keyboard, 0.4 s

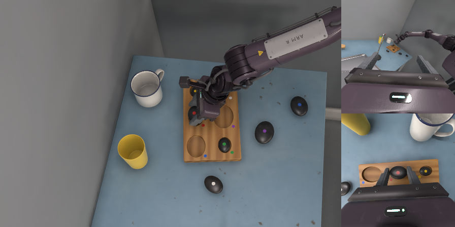R -69 1146 554, -46 89 0, 0 -1 100, 49. L 242 869 -178, -39 7 92, 85 -35 39, 110. Camera 1196, -11 89 43, 99 12 0

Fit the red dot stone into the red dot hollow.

R> d1 f12 s1 q3 x5
